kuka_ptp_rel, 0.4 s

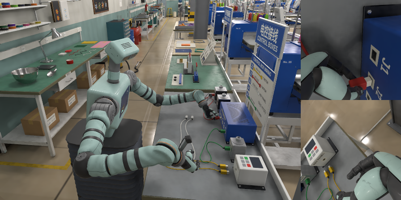R joints 9 81 16 98 -91 78 -111, 496 -400 225, 28 93 -25, 51 -36 -78, 17, tips 13 19 104, 13 60 105, 5 37 62. L joints 42 31 1 72 -137 81 -70, 669 250 51, 68 -73 -3, 4 -1 100, 4, tips 14 -28 104, 14 -51 105, 6 -37 53. Torso joints 200. Base. Camera 440 -1138 815, -14 90 -42, 99 14 -3

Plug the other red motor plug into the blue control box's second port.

R: PTP_REL {A1 0.17, A2 0.00, A3 -0.19, A4 -0.10, A5 -0.01, A6 0.00, A7 -0.03}
L: PTP_REL {A1 1.25, A2 -0.14, A3 -0.24, A4 -2.08, A5 0.28, A6 -0.40, A7 -0.69}
L: GRIP(0.0)
